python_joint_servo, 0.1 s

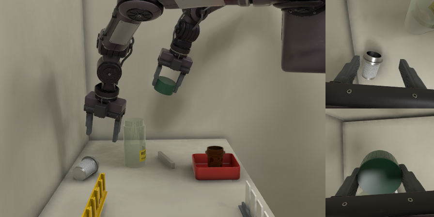R joints 117 40 -131 97 -50 -3 -160, 610 -234 238, 42 -1 -91, -74 -58 -34, 69. L joints 89 15 -114 62 -50 3 -112, 656 72 125, 28 -15 -95, -92 -31 -23, 72. Torso joints 809. Base. Camera -86 1004 414, 49 -85 -18, -87 -49 -1
right.servo_j([2.048, 0.700, -2.291, 1.695, -0.881, -0.059, -2.794])
right.gripper.move(0.069)
left.servo_j([1.556, 0.269, -1.987, 1.085, -0.879, 0.054, -1.955])
left.gripper.move(0.072)
torso.move(0.809)
base.move(0.000, 0.000, 0.000)

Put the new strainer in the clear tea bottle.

right.servo_j([2.048, 0.701, -2.291, 1.697, -0.881, -0.059, -2.794])
right.gripper.move(0.059)
left.servo_j([1.520, 0.169, -2.071, 0.933, -0.860, 0.086, -2.078])
